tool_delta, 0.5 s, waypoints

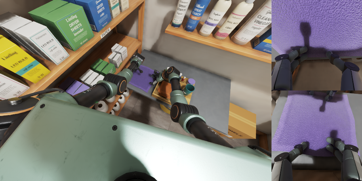R 149 705 476, -50 82 30, 40 -9 91, 51, tips 0 -35 146, 12 34 147, -12 34 147. L -31 708 577, -23 93 27, -66 6 -75, 51, tips 0 34 145, 12 -33 147, -12 -34 147. Base. Camera 728, 0 89 46, 100 0 0

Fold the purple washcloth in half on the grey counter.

R498500503500500500498t500503500i500498500m500498500 L502501503500500500499t500498500i500502500m500502500 B500500500
